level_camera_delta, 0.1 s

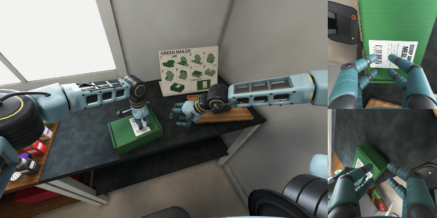R 64 460 370, -51 82 26, 73 57 -37, 28, tips 19 -27 131, 19 18 131, -19 18 132, -19 -27 131. L -105 498 367, 0 100 0, -47 0 89, 22, tips 18 20 131, 19 -19 131, -19 -19 131, -19 19 131. Base. Head -15 47. Camera 611, 0 73 68, 100 0 0

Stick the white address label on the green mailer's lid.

R500500498500500500499t500501500i500501500m500500500r500500499 L500500500500500500501t500500499i500501500m500500501r500500500
